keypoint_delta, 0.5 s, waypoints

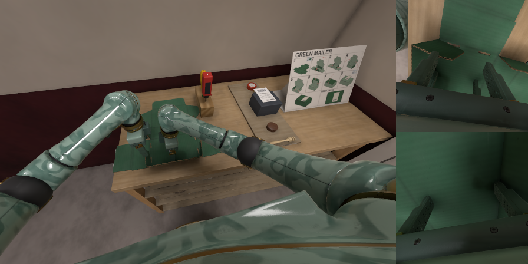R -125 556 323, -14 99 -3, 25 0 -97, 100. L -214 481 297, 0 100 -2, -25 2 97, 74. Base. Head -15 53. Camera 572, 0 80 60, 100 0 0

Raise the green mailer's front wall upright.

R500506500500500503503499494 L497514504499498500497502508 B500500500 E504501
